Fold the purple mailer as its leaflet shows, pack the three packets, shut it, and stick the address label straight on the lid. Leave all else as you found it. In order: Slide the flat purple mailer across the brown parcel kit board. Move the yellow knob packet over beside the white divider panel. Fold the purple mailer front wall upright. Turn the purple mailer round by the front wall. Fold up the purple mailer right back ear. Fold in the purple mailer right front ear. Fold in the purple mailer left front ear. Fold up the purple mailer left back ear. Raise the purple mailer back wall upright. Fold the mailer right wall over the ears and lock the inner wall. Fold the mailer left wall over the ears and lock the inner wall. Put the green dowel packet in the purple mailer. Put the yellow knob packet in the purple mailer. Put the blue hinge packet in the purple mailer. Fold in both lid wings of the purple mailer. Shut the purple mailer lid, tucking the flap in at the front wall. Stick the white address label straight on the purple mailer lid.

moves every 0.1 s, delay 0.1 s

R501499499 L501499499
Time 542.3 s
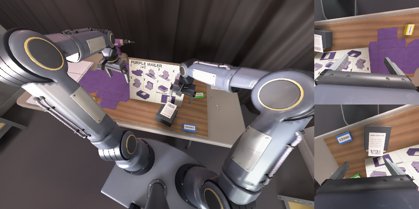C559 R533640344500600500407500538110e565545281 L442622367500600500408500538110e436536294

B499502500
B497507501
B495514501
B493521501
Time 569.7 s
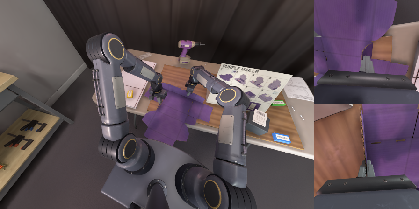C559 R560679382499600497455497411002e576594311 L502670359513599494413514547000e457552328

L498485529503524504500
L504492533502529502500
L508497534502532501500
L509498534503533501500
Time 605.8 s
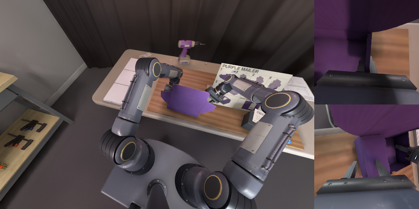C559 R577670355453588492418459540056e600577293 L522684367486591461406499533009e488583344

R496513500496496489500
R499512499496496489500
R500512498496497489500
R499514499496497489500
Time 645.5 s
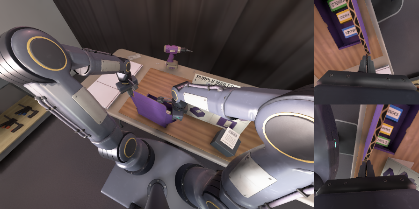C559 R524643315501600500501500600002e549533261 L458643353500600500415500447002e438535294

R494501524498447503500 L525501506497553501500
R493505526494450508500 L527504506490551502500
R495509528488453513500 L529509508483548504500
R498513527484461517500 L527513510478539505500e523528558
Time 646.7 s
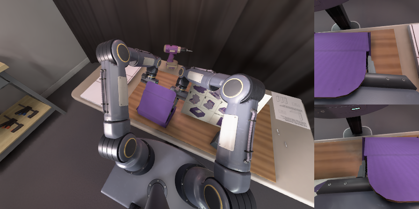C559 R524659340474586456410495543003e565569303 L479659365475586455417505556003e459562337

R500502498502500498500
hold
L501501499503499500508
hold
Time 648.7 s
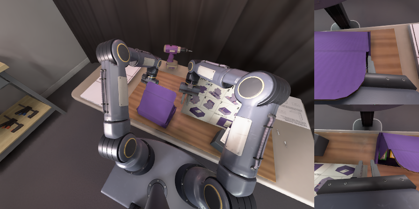C559 R543647340491592462403500524029e570560296 L479659365475587457417504556003e459562337

R510477484516466488540e496466466
R491486482518464490540
R472496480519465493540
R457501478520465495532
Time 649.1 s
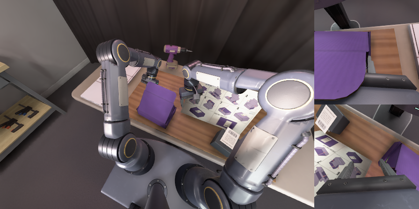C559 R544640333518598490404516475085e568546281 L479660365475587457417504556003e459562337

R450504478520466496500
R445506484518469498500
R441508495515474501500
R437511503513476504500
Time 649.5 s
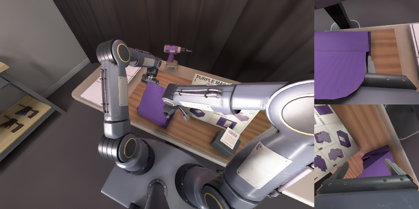C559 R522642326519594528427532440110e560538270 L479660365475587457417504556003e459562338

R435512507512478505500
R436513508511479505500
R442513510510481505500
R457517515509484504500e471514513
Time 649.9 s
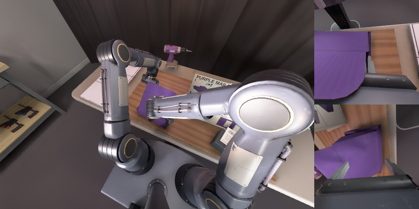C559 R494647328500588547447540425110e545540273 L479660365475587457417504556003e460562338

R480523521506491503500
R496520519503496502500
R502509510
hold
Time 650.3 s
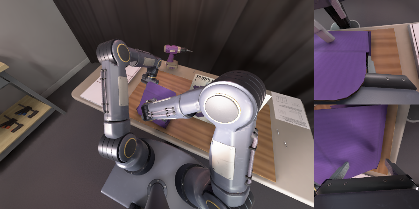C559 R486655335491584553456544422110e535545278 L479660365475587457417505556003e460562337

R502502502 L500499498
hold
L500499498502499499514
hold
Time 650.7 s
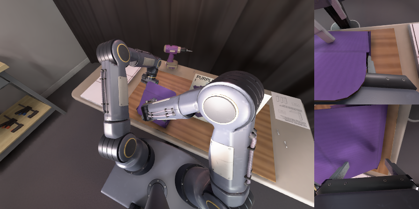C559 R486655335491584554456545422110e534545278 L479660366476587457417505556003e459562338

R503502501 L500499498502500500500
hold
hold
hold
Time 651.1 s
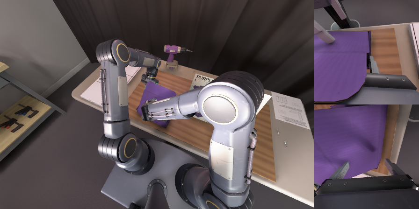C559 R486655335491584554456545422110e534545278 L479660365476587457417505556017e459562337

L503494504
L509485513
L506480522
L494480527
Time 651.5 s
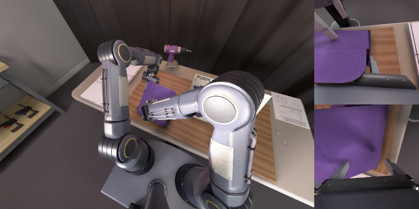C559 R486655336491584554456545422110e534545278 L481656370476587458417504556017e460562338

R503504501502501499500 L487478531503507500497
R504508503507501496500 L492470536507522500500
R505510504510501494500 L504469529510532500500
R505510505511501493500 L517474514512535498497
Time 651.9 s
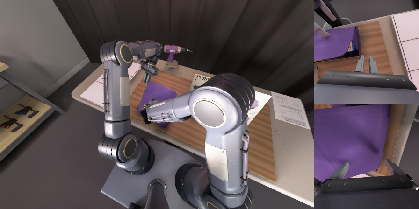C559 R486657336494580560459552425110e530546277 L478645384469590470431500572014e462563338

R505510505511501493500 L527480500512538496500
R505510505512501493500 L533481492513544494497
R504508504509501495500 L537484486513548491500
R503504502504501498500 L538490478511548489497
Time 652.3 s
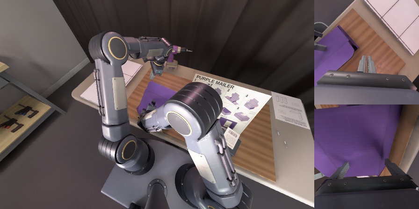C559 R487661339502569573465568436110e517551275 L490636384469595508485487598005e461551328

L537495474509545488500
L532497474507539489500
L522504478504528492500
L508517485502512496500
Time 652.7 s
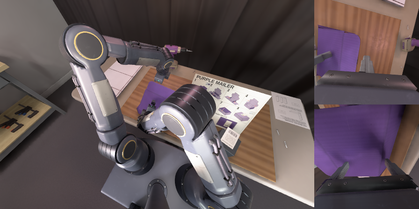C559 R487662339502567574466570438110e515552276 L505635374498595532543472586000e452542315

L501525494500503499500
L502526502498500500500e505511518
L503521503
L500511500
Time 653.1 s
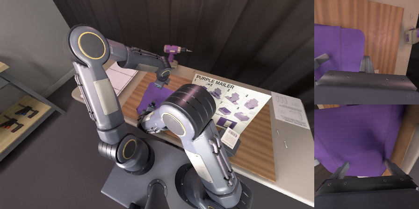C559 R487662339502568573465569437110e515553276 L507645373502595531548472583000e452544318

hold
hold
hold
L500515500493500501500
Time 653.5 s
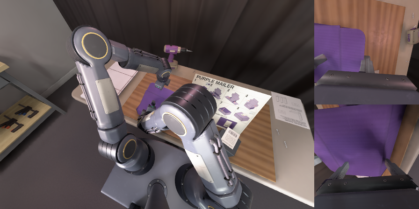C559 R487663338502568573465569436110e515552276 L507646374502595531548471583000e452545320

L500529501488500501500
L498534496483501502500
L493533488480501503500
R505498505503502499500 L488532480479500505500
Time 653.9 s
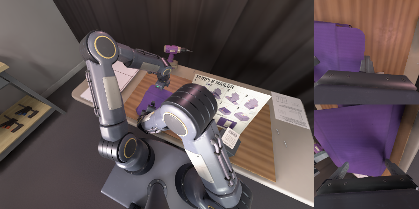C559 R486663337501569572465568435110e515552276 L507656374501599514550487586000e454551328

L487527477482500505500
L487520476488500504500
R504498504502501500500 L487513477
R505500504497501502500 L491506483
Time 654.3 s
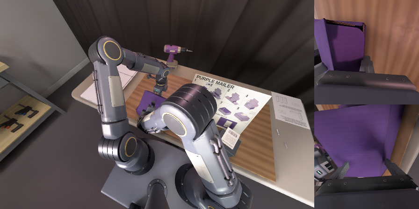C559 R487662338502568573465569437110e515552275 L502666366496600492550509586000e454560335

R506502505492501504500 L496501492502499499500
R506504506489501506500 L499499498503499498500
R506506505488501508500 L500498500503500498500
R505507505488501508500 L502497502501500500500
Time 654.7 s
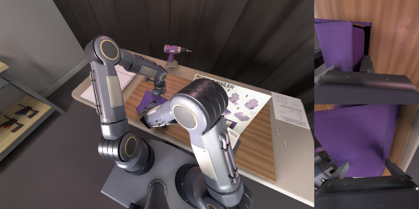C559 R488663340497577564461558429110e521551278 L501668364498600496550505587000e452558334

R505507505487502507500 L503495504498500502500
R506508505485502508500 L507492511494500504500
R506510505483501510500 L511488518490499506500
R505511505482501511500 L516482525489499506500
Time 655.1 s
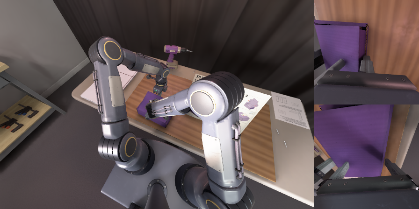C559 R489666342488587548455538419110e531551285 L503665368495599490549511586000e454560336

R504509503484501510500 L517479525490500506500
R503507501486500508500 L510485514
R502506500489500507500 L503493503498500501500
R501503500494501504500
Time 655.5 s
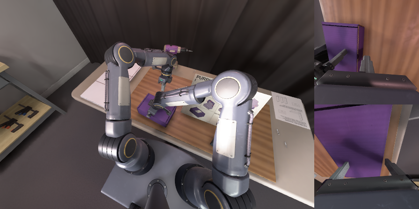C559 R490670342476593527451513414110e552560298 L508659376488597479548524584000e462567341

R501502499
hold
R501502498499500500500
L501500500
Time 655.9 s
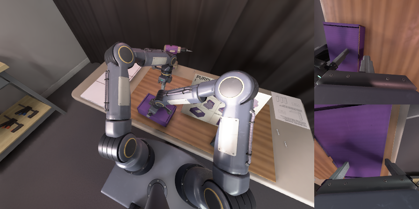C559 R490670343474593525451509414110e556563300 L508659376488597478548525584000e462568341

hold
R501500498
R502487495500501500500
R506473492500502500486
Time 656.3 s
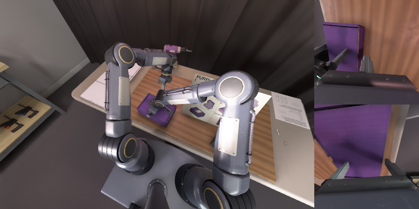C559 R490670342474594524451509413110e556563300 L508659376488597478548525584000e463568341

R522470488498505502500
R541476485495508504471
R554482484492510506500
R559485483491511507476
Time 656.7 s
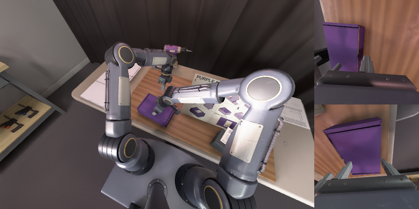C559 R502658337473594522443503418083e567555292 L508659376488597478548524584000e463568341

R559486483491511508500
R561486483491512508484e559503464
R560486483491512507500e553505461
R560486483490512507486e545505458
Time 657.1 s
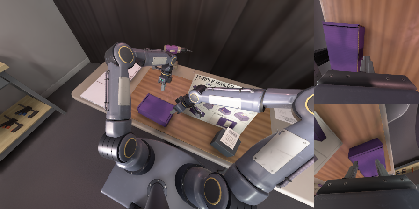C559 R528652331465593515430485430051e593554279 L508659376488597478548524584000e462568341

R558487483490511508500
R558488483491512509496
R556491480492514511500
R555494477492515514500
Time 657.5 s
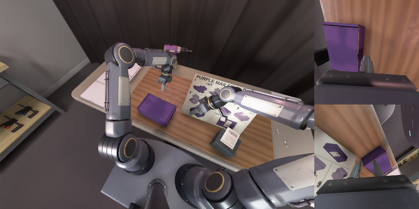C559 R554646324456589510422467447034e610555259 L508659376488597478548525584000e462568341

R554496475493516516500
R555498474493518517500
R555498473493518517500e516514460
R553498474493518517500e515516465
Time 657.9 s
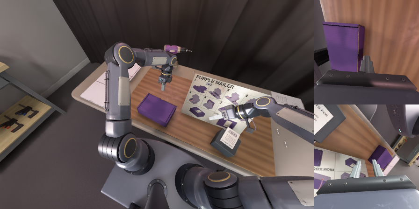C559 R579645313438577515423443473034e619559239 L508659376488597478548525584000e462568342

R553499476494518517500
R554502477495518518500
R552509481496519520500
R549516486498521521500 L499499499
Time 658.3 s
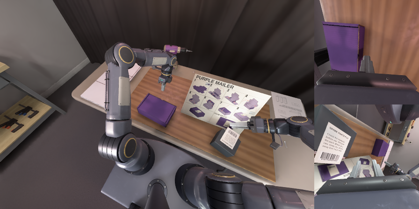C559 R603645303425559528438422498034e625567225 L508659376488597479548524584000e462568342

R548524491501523523500
R547530494503524524500
R541529496503521521500
R531522497503517517500
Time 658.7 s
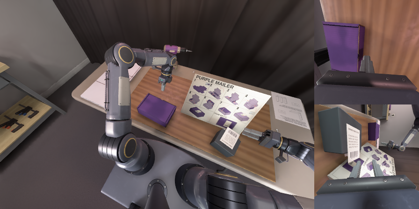C559 R624657300423531555471405513034e633588217 L508659376488597479548524584000e462568342

R517513498502510510500e503529490
hold
hold
R498499500500500499500
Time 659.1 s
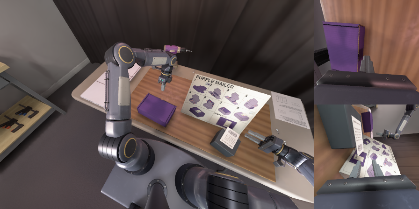C559 R631661299427520565485402514034e635600213 L508659376488597479548525584000e462568342

R498501502501500500500
R493513511505500505500
R486523519509500510496
R480519514507500509500
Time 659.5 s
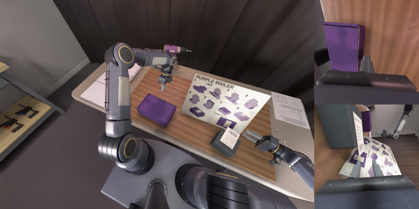C559 R629665303426513566490401509034e636605214 L508659377488597479548524584000e462568342

R478506503504500504496
R476500497502500501500
R477500496501500501500
R486499498501500501496
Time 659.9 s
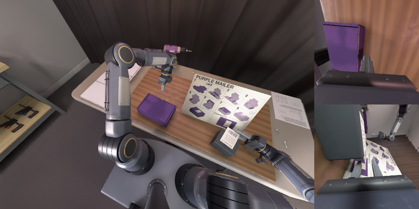C559 R619669304426504567497400503030e636614214 L508659376488597479548524584000e462568342

hold
R499499500500500500496
hold
R499499499500500500496
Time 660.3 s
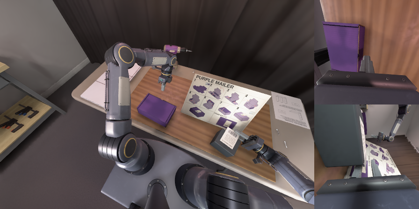C559 R617669304426503567498400502026e636614213 L508659376488597479548525584000e462568342

hold
R499499499500500500496
hold
R499499500500500499496
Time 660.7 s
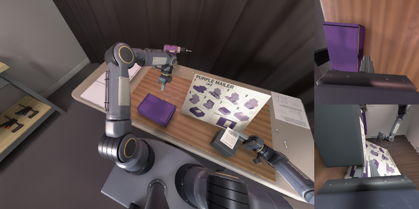C559 R617669304426503567498400502018e636614213 L508659376488597479548525584000e462568342

hold
R499499500500500500496
hold
R499500499500500500497
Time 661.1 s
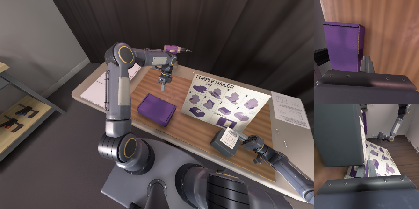C559 R617669304426503567497400502010e636614213 L508659376488597479548525584000e462568342

hold
R499499499500500500497
hold
hold
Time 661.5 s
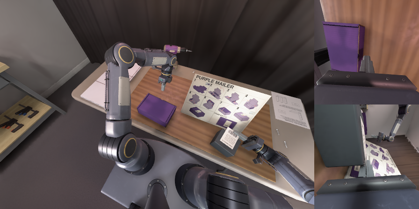C559 R617669304426503567498400502000e636614213 L508659376488597479548525584000e462568342

hold
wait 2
R498500500
hold
hold
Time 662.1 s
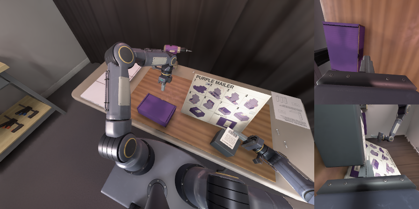C559 R617669304426503567498400502000e636614213 L508659376488597479548525584000e462568342

R498499500
hold
R498498500502500498500
R498493499512500491500
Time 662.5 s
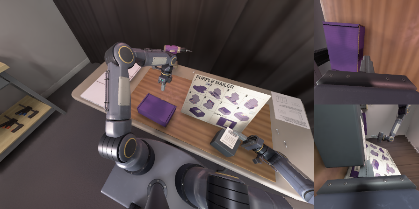C559 R617669304425503567498400502000e636614213 L508659376488597479548524584000e462568342

R497487498522500484500
R496482497526500479500
R494477495525500479500
R493472493521500481500
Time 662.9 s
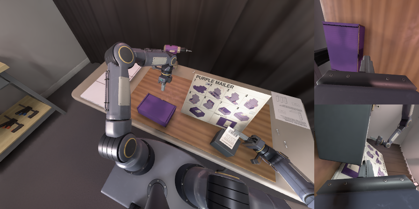C559 R616664304426500567477406475000e635615208 L508659376488597479548525584000e462568342

R492468492515500486500
R490462491
R490458490499500501500e491471484
R492462491494500506500e492471490
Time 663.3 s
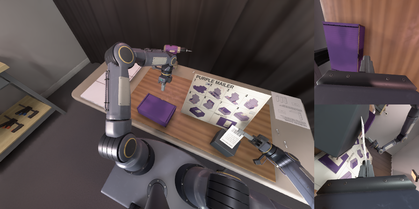C559 R613650300426500567459421455000e632607200 L508659376488597479548525584000e462568342

R494469494492500508500
R497482497495499506500
R498494499
hold
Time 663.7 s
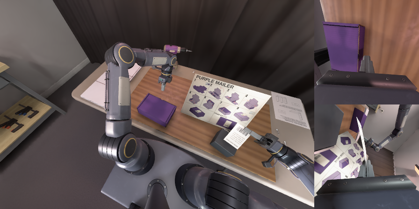C559 R611638298426500567466414463000e629596197 L508659377488597479548525584000e462568342

R499500499500500500500
hold
hold
R477499504500499500500 L493499494501493500510
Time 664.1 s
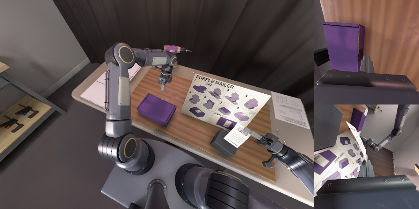C559 R611638298426500567467413463000e629596197 L508659377488597479548525584000e462568342

R454500510500497500500 L486498489503485499525
R442500514500496500500 L479497485504478499500
R442500518500496500500 L477497481504473499534
R448497527500496499500 L477497480504472499500
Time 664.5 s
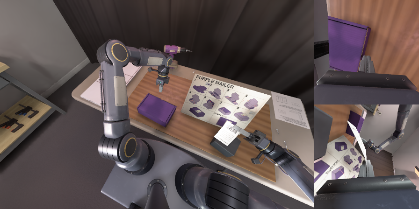C559 R595638302423500564469413462000e630597198 L503658372493598480530521593008e456562338

R454494537500497499500 L475497480504471500514
R459493545500497500500 L475496480504471500500
R462492549500497500500 L475496480504472501500
R463491551500497500500 L475497480504472501500
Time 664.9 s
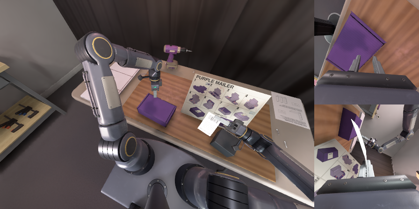C559 R575636317420500560470413460000e636602213 L493657364501599486487514598036e448552327

R462492551500497500500 L475497480504471501500
R459494546500498500500 L474496480504471502500
R455496539500498499500 L474496480504472502500
R449499529500498499500 L474496480503472503500
